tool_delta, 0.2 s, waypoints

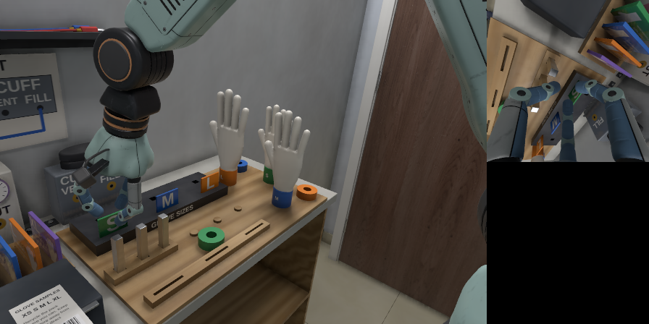R -191 301 464, -23 97 10, -73 -24 64, 27, tips 0 -22 146, 19 11 146, -19 11 146. Camera 424, 3 40 92, 100 -7 0

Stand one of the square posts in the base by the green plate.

R509476503492503499501t500500500i500500500m500500500
